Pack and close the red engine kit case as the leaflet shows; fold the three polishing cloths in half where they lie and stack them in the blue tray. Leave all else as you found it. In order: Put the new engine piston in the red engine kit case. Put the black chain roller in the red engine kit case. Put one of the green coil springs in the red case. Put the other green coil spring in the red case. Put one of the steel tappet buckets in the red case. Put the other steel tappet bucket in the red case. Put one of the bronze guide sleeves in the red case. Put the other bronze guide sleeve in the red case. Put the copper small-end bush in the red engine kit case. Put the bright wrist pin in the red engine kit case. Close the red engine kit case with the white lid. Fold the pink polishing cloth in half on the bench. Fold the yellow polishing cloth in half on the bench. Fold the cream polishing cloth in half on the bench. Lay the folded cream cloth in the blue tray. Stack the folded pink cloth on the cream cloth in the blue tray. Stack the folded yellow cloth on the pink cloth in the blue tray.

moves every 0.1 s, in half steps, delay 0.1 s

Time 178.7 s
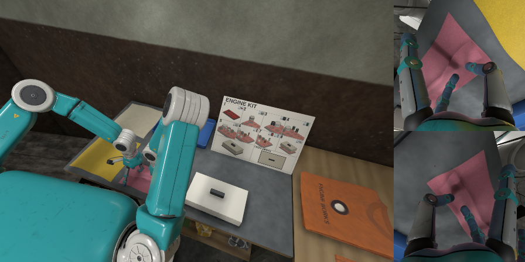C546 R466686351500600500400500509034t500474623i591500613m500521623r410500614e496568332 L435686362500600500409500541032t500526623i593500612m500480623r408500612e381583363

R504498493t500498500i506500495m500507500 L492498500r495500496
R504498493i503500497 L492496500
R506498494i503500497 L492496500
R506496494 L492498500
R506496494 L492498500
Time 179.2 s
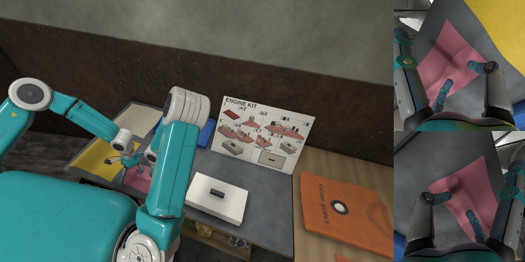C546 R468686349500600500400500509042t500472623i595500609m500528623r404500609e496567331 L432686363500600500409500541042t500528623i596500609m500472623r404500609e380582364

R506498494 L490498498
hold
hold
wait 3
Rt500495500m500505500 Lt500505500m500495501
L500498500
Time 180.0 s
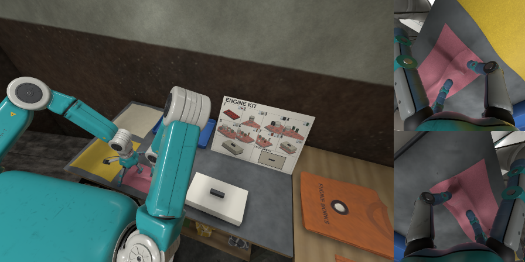C546 R469686349500600500400500509044t500471623i596500608m500528623r404500609e496567331 L431686363500600500409500541043t500529623i596500609m500472623r404500609e379582364

hold
Lm500498500
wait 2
R499498501 L501498499
R497498503 L503498500
R497500506 L504500501
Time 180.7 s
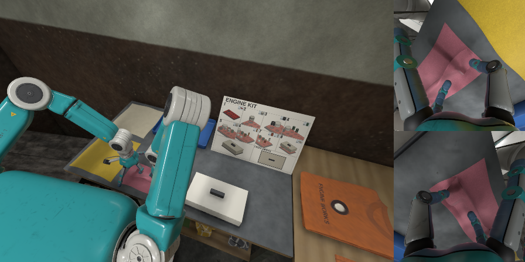C546 R468686349500600500400500509052t500467623i596500608m500533623r404500609e496567331 L432686363500600500409500541052t500533623i596500609m500468623r404500609e379582364

R497500508 L506502506
R497502508 L508502506
R496502510 L508502506
R494502511 L508504506
R494502511 L508504506
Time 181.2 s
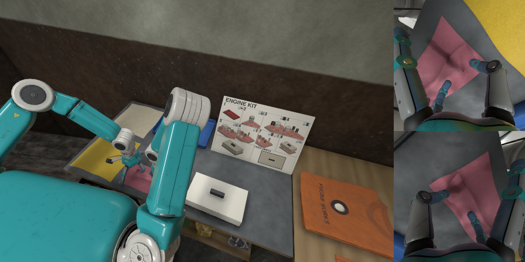C546 R467687352500600500400500509052t500467623i596500608m500533623r404500609e496569333 L434687365500600500409500541052t500533623i596500609m500468623r404500609e381584365

R496504510 L507506504
R496506510 L507508504
R497508508 L504510501
R497510503 L501510499
R499510499 L499510496
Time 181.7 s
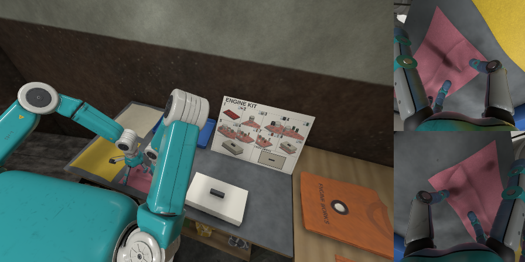C546 R466690354500600500400500509052t500467623i596500608m500533623r404500609e495572335 L435690366500600500409500541052t500533623i596500609m500468623r404500609e382587365

R497510497 L497506491
R496508493 L497502489
R496502487 L496500487
R495498486 L495498486
R496498484 L493498484
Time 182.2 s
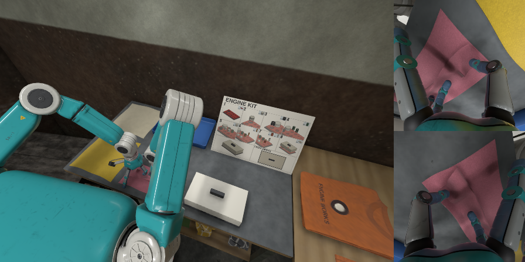C546 R465692352500600500400500509052t500467623i596500608m500533623r404500609e492572336 L434692363500600500409500541052t500533623i596500609m500468623r404500609e383586364

R496498484 L493498484
R493496484 L495498486
R493496484 L495496486
R493498484 L495498486
R495498486e465490495 L496498487
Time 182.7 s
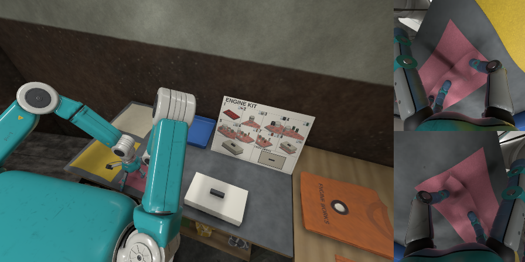C546 R464692349500600500400500509052t500467623i596500608m500533623r404500609e487570335 L433692360500600500409500541052t500533623i596500609m500468623r404500609e384584363

R496498487e462490495 L496498487
R496498490e472492497 L496498490
R497498491e482496498 L497498491
R497498494e486496497
Re487498498
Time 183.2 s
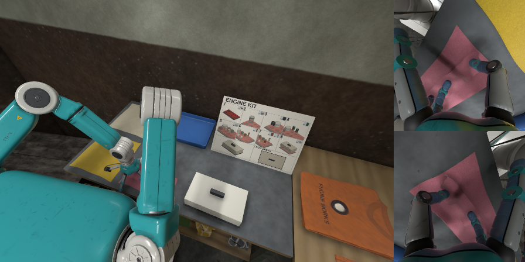C546 R463692346500600500400500509052t500467623i596500608m500533623r404500609e480568334 L432692358500600500409500541052t500533623i596500609m500468623r404500609e384584362

L500496497
hold
hold
hold
R499496499t500504500m500496500 Lt500495500m500505500
R499494499m500495500e484494496 L500494500
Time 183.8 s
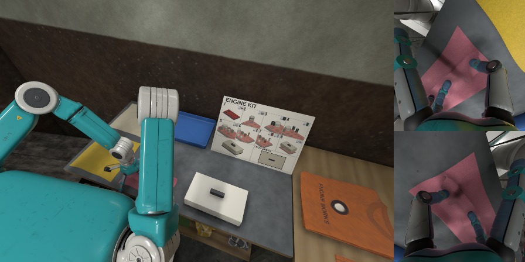C546 R463692346500600500400500509051t500468623i596500608m500532623r404500609e479568334 L432692357500600500409500541050t500532623i596500609m500468623r404500609e385583362

R500492497501502501500t500505500m500495500e485492493 L500492500t500494500m500506500
R501490499501504499500t500505500m500495500e496492493 L500488500t500498499m500502499
R501486501500506500500t500501500m500499500e507492493 L501486501t500494498i499500501m500509497r501500501
R503484503500508500500t500505499i499500501m500492498r501500501 L501484504t500490496i496500503m500515494r504500503
R508486506500508500500t500502500i501500500m500498500r499500500 L503486509t500488496i495500504m500517494r507500505
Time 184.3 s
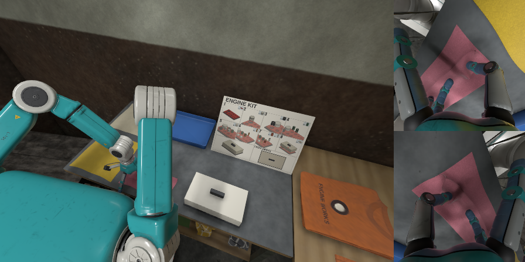C546 R463689347500600500401500513039t500474623i596500608m500526623r404500609e479565332 L432689358500600500409500541031t500523621i595500609m500479621r405500610e383582362

R511490509500508500500t500504499i499500501m500494498r501500501 L506490511t500501501i501500499m500498501r499500499
R513494510500508500500t500499501i501500500m500501501r500500499 L508496514t500506503m500491504
R511496509500508500500t500499501 L505498514
R508498506500506500500r497500498 L504496510
R507498504i501500499r498500498 L503496506
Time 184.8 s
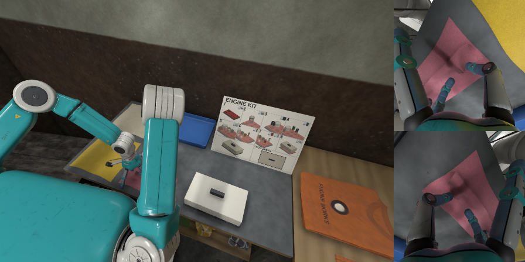C546 R466688349500600500402500520036t500475623i596500609m500524623r406500611e483565332 L434688362500600500409500541034t500524623i596500609m500476623r404500609e382584363

R503498503500502500500r497500497
L501498501
Rr499500499 L500498500
R501496499
hold
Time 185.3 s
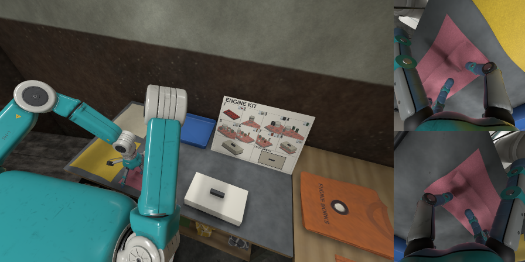C546 R467688350500600500402500521036t500475624i597500608m500524623r404500608e484566332 L434688362500600500409500541035t500524623i596500609m500476623r404500609e382584364

hold
hold
R500498500 L500498500
R500498503 L501498504 B498500500
R500498508 L501498510 B495500500
R501496513 L503496511 B493500500
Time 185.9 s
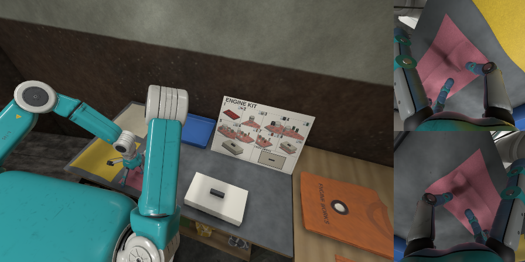C546 R467688350500600500402500521036t500475624i597500608m500524623r404500608e485566332 L434688363500600500409500541035t500524623i596500609m500476623r404500609e382585363

R504496516 L504496516 B491500500
R507498521 L505496523 B489500500
R505498526 L504496524 B487500500
R505496526 L505498526 B486500500
R505496526 L507498527 B485500500
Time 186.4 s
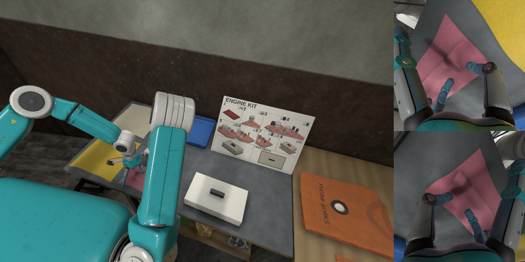C546 R467688350500600500402500521036t500475624i597500608m500524623r404500608e489569327 L434688363500600500409500541035t500524623i596500609m500476623r404500609e379587359

R507498530 L507498530 B484500500
R507498527 L505496528 B485500500
R507496527 L505496526 B485500500
R505496526 L505498526 B486500500
R505496523 L505498523 B487500500
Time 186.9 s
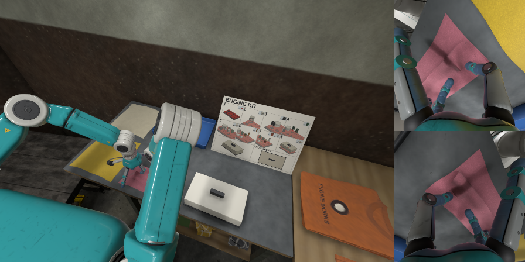C546 R467688350500600500402500521036t500475624i597500608m500524623r404500608e492572321 L434688363500600500409500541035t500524623i596500609m500476623r404500609e377591353

R504498521 L504496521 B489500500
R504498516 L504496516 B491500500
R503496511e511508503 L503498511 B493500500
R501496507 L501498507 B495500500
hold
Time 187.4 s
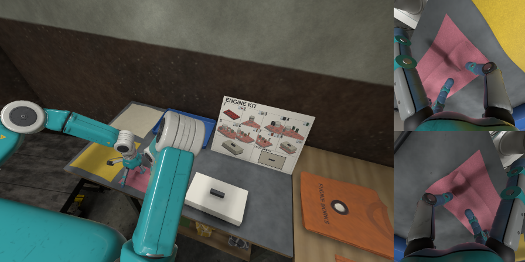C546 R467688350500600500402500521036t500475624i597500608m500524623r404500608e494574317 L434688363500600500409500541035t500524623i596500609m500476623r404500609e376593350

hold
hold
R501502493500504500500t500503499m500497499 L499502496500498500500t500499500m500501500
R503506489500508500500t500507498i498500502m500492497r502500502 L496506493500496500500t500495498i499500501m500507498r501500501
R503508489500508500500t500503499i499500500m500497499r500500501 L494508494500496500500t500499500i501500500m500502500r500500499
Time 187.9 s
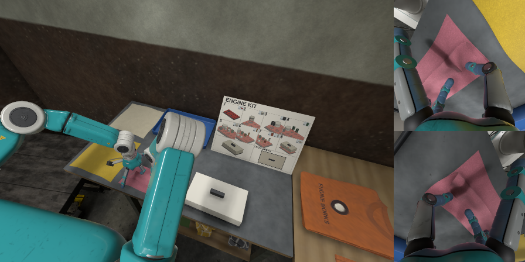C546 R467689349500600500403500524031t500477623i596500608m500522622r404500608e493574317 L434689362500600500408500540033t500523623i596500609m500477623r404500609e376594350

R502508490500508500500t500505498i497500502m500493497r502500502 L496508496500496500500t500495498i498500502m500507497r502500502
R501506493t500498501i501500499m500503502r499500499 L499506496t500500501i501500500m500500501r499500499
R500504494500502500500 L499504496t500496499i498500502m500506498r501500501
R500504497m500504502 L499502499t500501501i501500499m500499501r500500499
R500504497 L499502499t500502501m500497501r498500498
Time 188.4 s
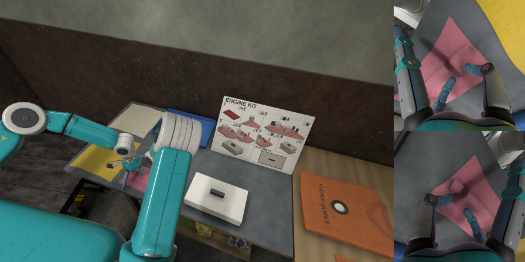C546 R468691348500600500404500528030t500478623i596500608m500521623r405500610e492575318 L433691361500600500408500538024t500519622i595500610m500482621r407500611e376594350

L499502499r498500498
R499500499 Li502500498r498500498
R500500500 Lm500498501r498500498
L501498499r498500498
Lr498500498
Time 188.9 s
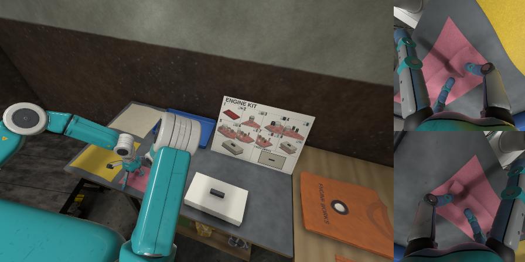C546 R468692348500600500404500528031t500478623i597500608m500522623r405500610e491576319 L433692362500600500408500538031t500522623i594500610m500478623r408500612e377595350

L500498497
Lr498500498
L499498499r498500498
hold
Lr497500497
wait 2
R499498499t500505500m500495500 L501498499t500495500i502500498m500505500r494500494
R496498499 L503498497
R494498500t500505500 L504498496t500495500m500505500
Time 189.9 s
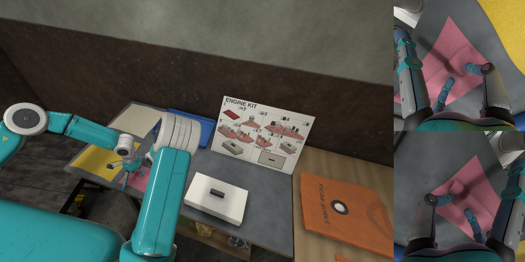C546 R468692348500600500404500528027t500480623i597500608m500520623r405500610e491576319 L433692362500600500408500538027t500520623i594500610m500479623r409500613e377595350

R493498501t500505500m500495500 L504498496t500495500m500506500
R494498500t500505500m500495500 L506498497t500495500m500506500
R494496500t500505500m500495500 L506498497t500495500m500506500
R494496500t500505500m500495500 L504498496t500495500m500506500
Rt500505500m500495500 L504498496t500495500m500506500
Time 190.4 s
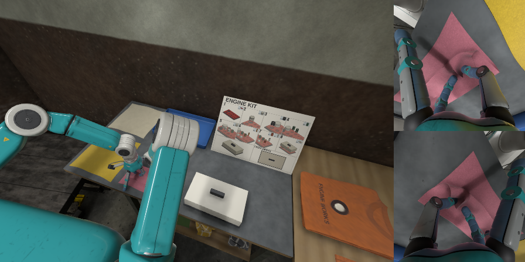C546 R466692348500600500404500528013t500487623i597500608m500514623r405500610e490576319 L435692361500600500408500538013t500513623i594500610m500487624r408500612e378595350

R496498501t500505500m500495500 Lt500495500m500506500
R494498500t500505500m500494500 L503498497t500494499m500507499
Rt500505500m500494500r499500499 L503498497t500494499m500507499
Rt500505500m500494500 Lt500494499m500508501
Rt500506499m500492501 Lt500498499m500508501
